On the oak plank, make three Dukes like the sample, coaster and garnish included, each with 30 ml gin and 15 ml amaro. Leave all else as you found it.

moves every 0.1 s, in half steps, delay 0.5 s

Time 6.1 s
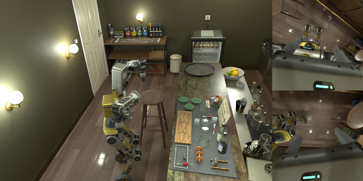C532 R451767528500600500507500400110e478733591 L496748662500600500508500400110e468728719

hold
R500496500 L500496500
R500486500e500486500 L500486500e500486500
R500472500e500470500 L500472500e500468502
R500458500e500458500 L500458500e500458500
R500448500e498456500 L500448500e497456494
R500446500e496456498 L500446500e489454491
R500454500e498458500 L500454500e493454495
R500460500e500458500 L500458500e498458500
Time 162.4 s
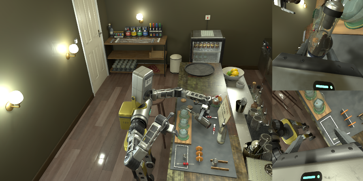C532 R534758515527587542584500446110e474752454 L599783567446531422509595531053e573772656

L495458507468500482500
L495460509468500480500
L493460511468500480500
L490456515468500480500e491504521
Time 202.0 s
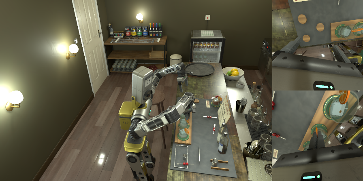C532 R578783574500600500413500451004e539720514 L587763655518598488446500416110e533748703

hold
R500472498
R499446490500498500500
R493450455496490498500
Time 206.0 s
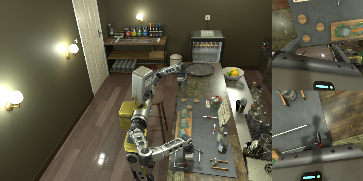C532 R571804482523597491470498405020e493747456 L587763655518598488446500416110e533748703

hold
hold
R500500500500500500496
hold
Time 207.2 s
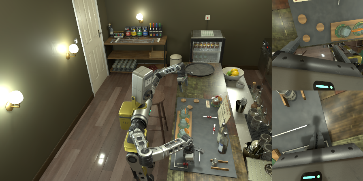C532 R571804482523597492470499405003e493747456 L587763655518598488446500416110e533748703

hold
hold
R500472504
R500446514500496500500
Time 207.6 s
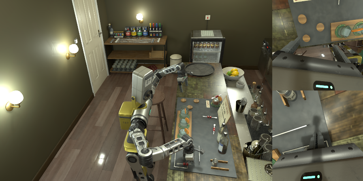C532 R571804482523597492470499405003e493747456 L587763655518598488446500416110e533748703

R504438547500486504500
R508446582499476508500
R512454600499470510500e560450533
R512460606501468510500e564450540
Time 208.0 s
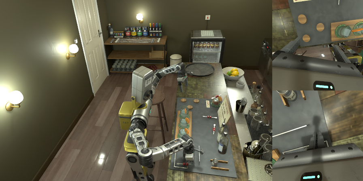C532 R571804482523597492470499405003e493747456 L587763655518598488446500416110e533748703

R510464606501468510500e563456544
R510466606501468510500e567462550
R512464606501468510500e566464556
R512464606501468510500e565466564
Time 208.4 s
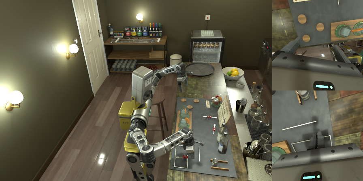C532 R572792492521598493479498402003e498741459 L587763655518598488446500416110e533748703

R510464606501468510500
R510464606501468510500
R512464606499468510500
R512466604499470508500e551478583
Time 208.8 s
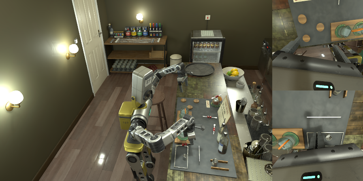C532 R574784515514599497503496400003e512731468 L587763655518598488446500416110e533748703

R509486592501474508500e542488573
R506506571501478506500
R503520541502486504500
R502520514
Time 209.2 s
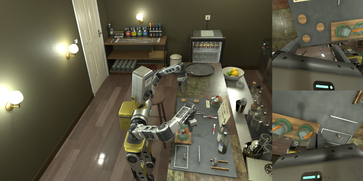C532 R576776537507600500527498404003e525725483 L587763655518598488446500416110e533748703

R502516500
R500508498
hold
hold
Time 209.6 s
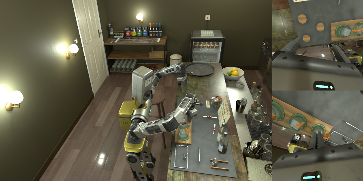C532 R578773557500600500546500411003e535723499 L587763655518598488446500416110e533748703

R500522500500500496500
R500540500501500494500
R500540498
R502528498
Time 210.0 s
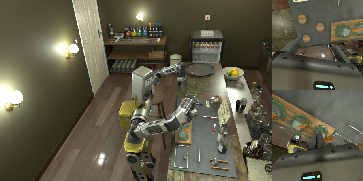C532 R578776559500600500548500412003e537724500 L587763655518598488446500416110e533748703

R502516500
R500508500
hold
R500500500500500500513
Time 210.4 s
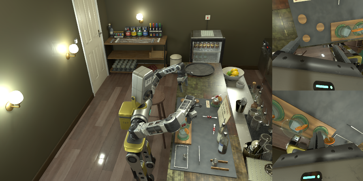C532 R578780559502600501548499412003e537726498 L587763655518598488446500416110e533748703

R500500500
hold
hold
hold
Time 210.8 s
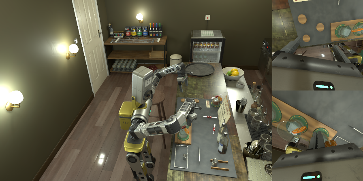C532 R578784559503600501548499412003e538728498 L587763655518598488446500416110e533748703

hold
R498474498e490484501 L515514480502496504500
R493448493502498498500e481474494 L529528457503492506487
R475440473507492493500 L544540439503490506500
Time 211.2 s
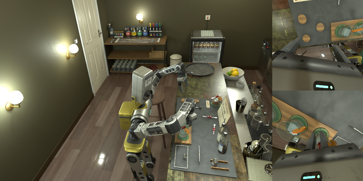C532 R578785559503600501548499412016e538728498 L587763655518598488446500416110e533748703

R452448450512484487531 L551546428503488508488
R435460434514480486500 L554550420505486509500
R432470429516478484540 L556550418505486509488
R430476431516476484531e405530402 L558552420503486508500
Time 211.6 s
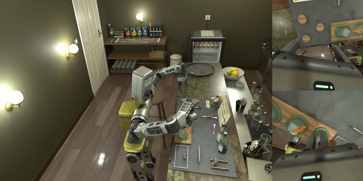C532 R578783559503600501548499412016e537727498 L588764654517598489447500415110e534748702

R430474431516476484540e398538411 L556552422503486508489
R428474429514478484532e394548423 L556550422505486509500
R428474429514478484500e389558432 L554550422505486509500
R428474429516476486500 L549544427503486506500
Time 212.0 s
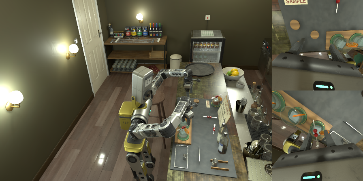C532 R569771549510599509556501417047e526724484 L599774639512599493454499411084e546743693

R430474431516476486500 L541538440502488504500
R437478440514480486500 L529526461502494502500
R447482451511484489500 L517514478500496502500
R466486468507488493500 L509506491
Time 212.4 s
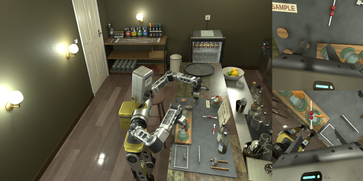C532 R554766535520595523570502428110e504733464 L611785623505600498464499407061e561741677

R480492482502492496500 L505502495
R491496491 Le498492498
R497498496 L502500500
R498500498502500500500
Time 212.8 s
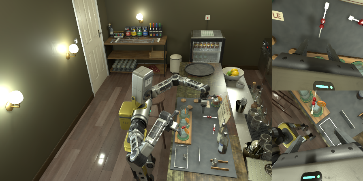C532 R540761520526589537580501440110e482747455 L619793610500600500471500404061e569743662

R500500500
R500500500500500500500
hold
L500504502502500500460
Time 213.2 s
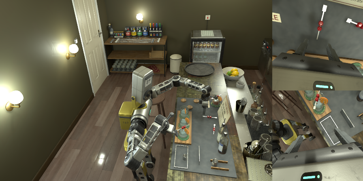C532 R534759515527587542584500446110e474752454 L621794608500600500473500404061e570743660

L500524502502500500460
L498546502500500500466
L500556502
L500554502
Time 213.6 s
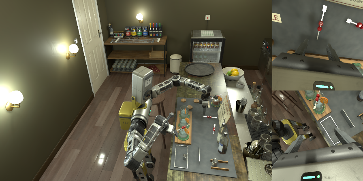C532 R534759515527586542584500446110e474753454 L621794608500600500472500404061e570743659

L500542500
L500528500
L500514500
L500506500
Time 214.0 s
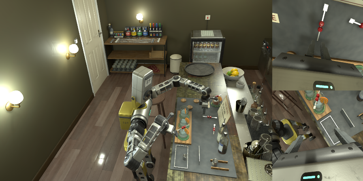C532 R534759515527587542584500446110e474753454 L621799608500600500472500404020e570745660

hold
L500500500500500500494
hold
L500500500
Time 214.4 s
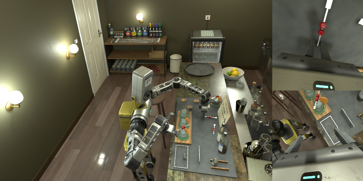C532 R534759515527587542584500446110e474753454 L621808609500600500473500404020e571749661

hold
hold
hold
L500500500500500500496
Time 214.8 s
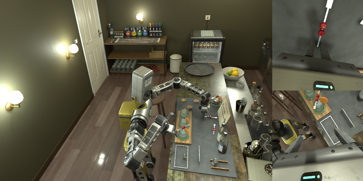C532 R534759515527587542584500446110e474753454 L621809609500600500473500404014e571750661

hold
L500500500500500500497
hold
L500500500500500500497
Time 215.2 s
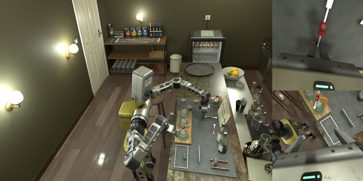C532 R534759515527587542584500446110e474753454 L621809609500600500473500404014e571750661

hold
hold
L500500500500500500505
hold
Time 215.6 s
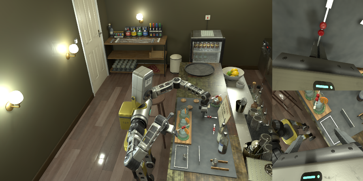C532 R534759515527587542584500446110e474753454 L621809609500600500473500404004e571750661

hold
hold
hold
L498474500
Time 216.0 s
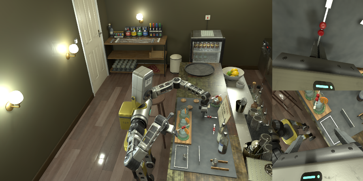C532 R534759515527587542584500446110e474753454 L621809609500600500473500404003e571750661

L494446499e494470501
R500500500 L476422501500496500500
L455414503500494500500
L433424508500490500500
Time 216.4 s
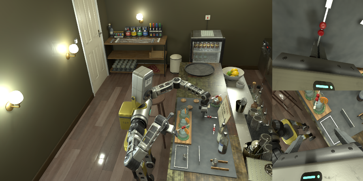C532 R534759515527587542584500446110e474753454 L621809609500600500473500404003e571750661

L414440508500488500500
L404450509502486502500e467472544
L402454509502486502500e465472542
L402456509500486502500e465476540
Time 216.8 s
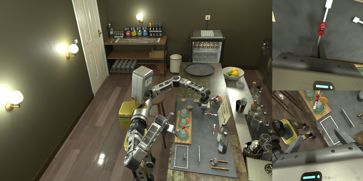C532 R534759515527587542584500446110e474752454 L619799609500600500474500404003e570745662

L400456508500486502500
L400456510500486502500
L404460509500486502500
L417480506500486502500
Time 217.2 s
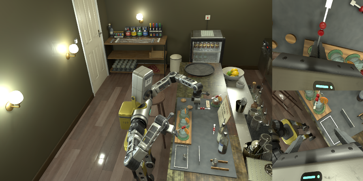C532 R534759515527587542584500446110e474753454 L602785610501600500482500402003e563738671

L435504504500490502500
L463518504
L488520501500498502500e495500505
L500514500
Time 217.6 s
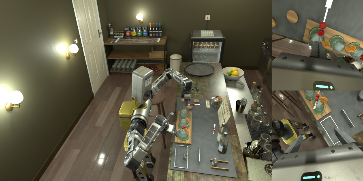C532 R534759515527587542584500446110e474753454 L581775612501600500492500400003e556733679

L500506500
hold
L500502500
hold
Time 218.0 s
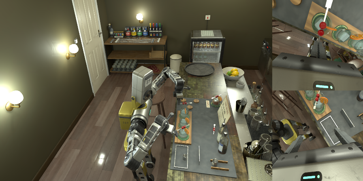C532 R534759515527587542584500446110e474753454 L567774613500600500499500400003e552733683

hold
L500514498
L498530498
L500536500500500498500
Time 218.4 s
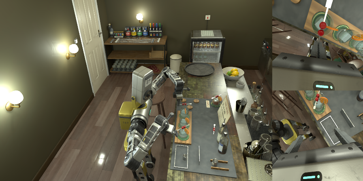C532 R534759515527587542584500446110e474753454 L567776613500600500499500400003e552733683

L500530500
L500522500
L500514500
L500506500
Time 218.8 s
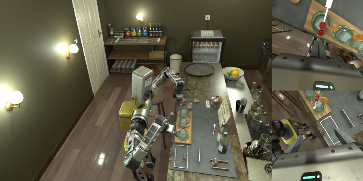C532 R534759515527587542584500446110e474753454 L567778613500600500499500400003e552733683

L500502500
L500502500
L500502500500500500513
L500500500
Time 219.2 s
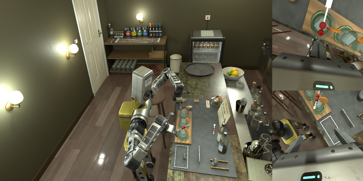C532 R534759515527587542584500446110e474753454 L566784613500600500499500400003e553736683

hold
hold
hold
hold
